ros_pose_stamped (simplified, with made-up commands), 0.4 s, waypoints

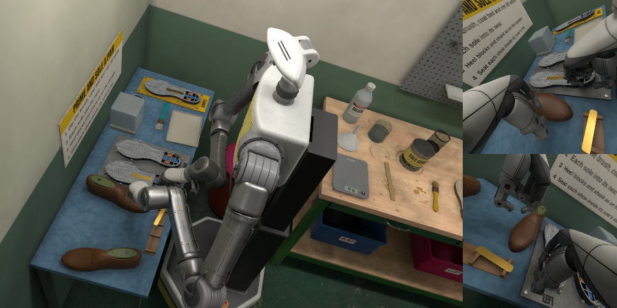R 326 44 46, 5 7 -100, 99 -11 4, 7, tips 17 34 122, 18 67 123, 7 47 80, -11 43 71. L 403 148 95, -2 -1 -100, -70 72 0, 7, tips 17 -34 122, 19 -68 123, 7 -47 80, -11 -44 71. Base. Camera 231 931 1439, -6 -64 -76, -95 -18 24
right_pose: {position: {x: 0.3262, y: 0.0439, z: 0.0457}, orientation: {x: -0.745, y: -0.666, z: -0.040, w: 0.009}}
right_gripper: {position: 0.0071}
right_thumb: {thumb_x: 0.0170, thumb_y: 0.0339, thumb_z: 0.1220}
right_index: {index_x: 0.0182, index_y: 0.0675, index_z: 0.1233}
right_middle: {middle_x: 0.0069, middle_y: 0.0470, middle_z: 0.0802}
right_ring: {ring_x: -0.0111, ring_y: 0.0434, ring_z: 0.0711}
left_pose: {position: {x: 0.4027, y: 0.1484, z: 0.0946}, orientation: {x: 0.377, y: -0.926, z: 0.003, w: 0.009}}
left_gripper: {position: 0.0071}
left_thumb: {thumb_x: 0.0170, thumb_y: -0.0338, thumb_z: 0.1218}
left_index: {index_x: 0.0186, index_y: -0.0675, index_z: 0.1234}
left_middle: {middle_x: 0.0071, middle_y: -0.0467, middle_z: 0.0796}
left_ring: {ring_x: -0.0107, ring_y: -0.0438, ring_z: 0.0711}
base: {forward: 0.0000, left: 0.0000, turn_left: 0.000}

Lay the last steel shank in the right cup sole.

right_pose: {position: {x: 0.3128, y: 0.1186, z: 0.0351}, orientation: {x: -0.794, y: -0.606, z: -0.048, w: 0.012}}
right_gripper: {position: 0.0067}
right_thumb: {thumb_x: 0.0172, thumb_y: 0.0337, thumb_z: 0.1220}
right_index: {index_x: 0.0179, index_y: 0.0676, index_z: 0.1233}
right_middle: {middle_x: 0.0069, middle_y: 0.0472, middle_z: 0.0798}
right_ring: {ring_x: -0.0111, ring_y: 0.0434, ring_z: 0.0712}
left_pose: {position: {x: 0.3943, y: 0.1749, z: 0.1018}, orientation: {x: 0.424, y: -0.906, z: 0.000, w: 0.001}}
left_gripper: {position: 0.0075}
left_thumb: {thumb_x: 0.0172, thumb_y: -0.0337, thumb_z: 0.1217}
left_index: {index_x: 0.0178, index_y: -0.0676, index_z: 0.1234}
left_middle: {middle_x: 0.0071, middle_y: -0.0468, middle_z: 0.0793}
left_ring: {ring_x: -0.0107, ring_y: -0.0439, ring_z: 0.0713}
base: {forward: 0.0000, left: 0.0001, turn_left: 0.000}
